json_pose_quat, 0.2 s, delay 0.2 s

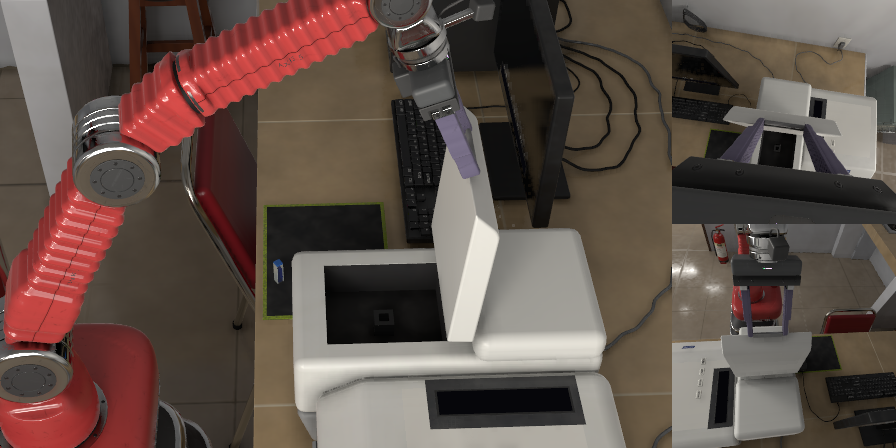R 639 67 530, 38 0 -93, 0 -100 0, 73. Camera 422 -1017 1523, 3 69 -72, 100 -4 0
{"arm": {"position": [0.639, 0.067, 0.530], "rotation": [0.000, -0.981, 0.000, -0.192], "gripper": 0.073}}

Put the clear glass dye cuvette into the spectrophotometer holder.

{"arm": {"position": [0.639, 0.067, 0.532], "rotation": [0.003, -0.980, -0.004, -0.197], "gripper": 0.087}}
